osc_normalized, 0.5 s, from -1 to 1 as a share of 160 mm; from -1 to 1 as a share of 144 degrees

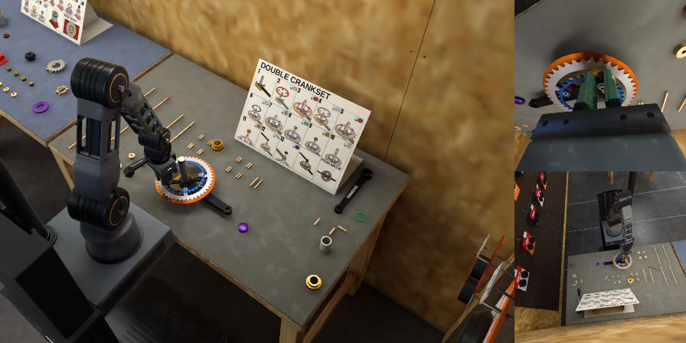R 325 67 75, 0 0 -100, 21 98 0, 14. Base. Camera -278 -723 1273, 51 36 -78, 58 -82 0

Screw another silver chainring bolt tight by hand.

[-0.005, -0.014, -0.002, 0.000, 0.000, 0.074, 0.69, 0.000, 0.000, 0.000]
